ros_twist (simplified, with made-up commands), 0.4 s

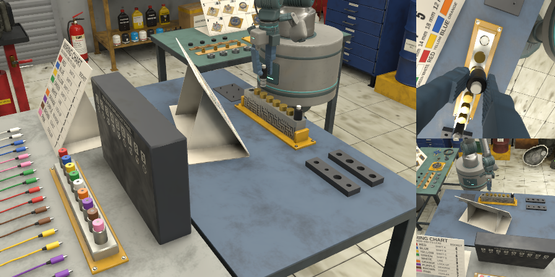R 328 229 172, -1 1 -100, -100 0 1, 27. Base. Camera 1175 1394 726, -40 -77 -50, -88 47 -2

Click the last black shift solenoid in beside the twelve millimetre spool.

twist: {linear: {x: 0.009, y: -0.125, z: -0.035}, angular: {x: 0.00, y: 0.00, z: 0.00}}
gripper: {position: 0.000}
cmd_vel: {linear: {x: 0.000, y: 0.000}, angular: {z: 0.000}}
